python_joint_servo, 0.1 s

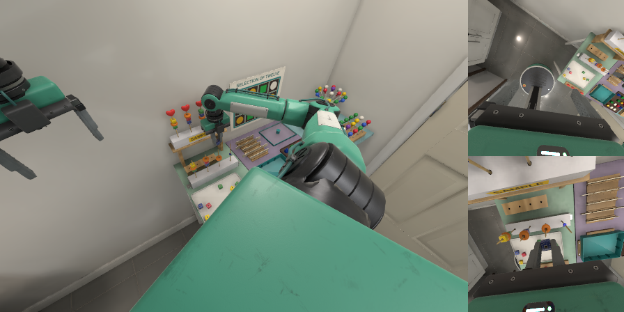R joints 27 69 -29 106 71 -94 46, 500 -480 228, 0 0 -100, -35 -93 0, 20. L joints 111 11 -86 94 -69 96 -95, 498 -58 527, 0 0 -100, 0 -100 0, 110. Torso joints 767. Camera 102 -66 775, 39 -53 -75, -80 -59 0
right.servo_j([0.464, 1.200, -0.508, 1.853, 1.246, -1.647, 0.807])
right.gripper.move(0.020)
left.servo_j([1.934, 0.195, -1.502, 1.639, -1.205, 1.680, -1.665])
left.gripper.move(0.110)
torso.move(0.767)

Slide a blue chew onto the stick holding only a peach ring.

right.servo_j([0.451, 1.193, -0.515, 1.846, 1.232, -1.629, 0.805])
right.gripper.move(0.018)
